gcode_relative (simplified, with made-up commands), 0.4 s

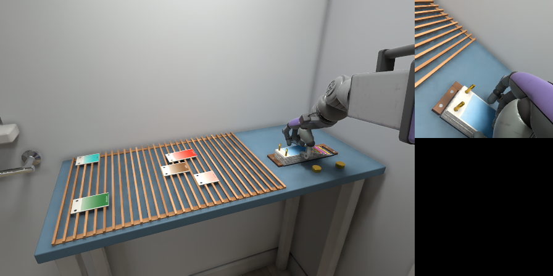R 711 -236 26, 0 0 -100, 100 -1 0, 25, tips 16 18 106, 16 79 105, 7 36 86, -8 31 77, -18 32 69. Base. Camera 192 208 396, 84 -29 -45, -33 -94 -1

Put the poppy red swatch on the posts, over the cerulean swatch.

G91 G1 X1.7 Y5.9 Z16.1 A0.0 B0.0 C0.0 S24.9
M100 (index) 0.4 -1.1 0.0
M100 (ring) -0.1 0.2 1.4
